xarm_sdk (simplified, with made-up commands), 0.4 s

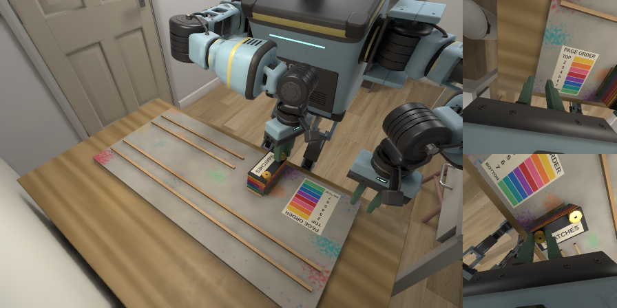R 397 113 97, 2 -1 -100, 95 -32 2, 23. L 431 332 103, 1 -1 -100, -2 -100 1, 24. Base. Camera 833 277 561, -55 -43 -72, -60 80 -2
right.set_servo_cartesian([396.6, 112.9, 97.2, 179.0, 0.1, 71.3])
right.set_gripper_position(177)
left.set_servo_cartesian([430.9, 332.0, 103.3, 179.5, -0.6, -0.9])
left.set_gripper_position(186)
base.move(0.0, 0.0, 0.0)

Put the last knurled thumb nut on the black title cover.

right.set_servo_cartesian([396.2, 112.4, 91.5, 179.0, 0.1, 71.2])
right.set_gripper_position(142)
left.set_servo_cartesian([430.7, 332.3, 103.4, 179.5, -0.6, -0.9])
base.move(0.0, 0.1, 0.0)
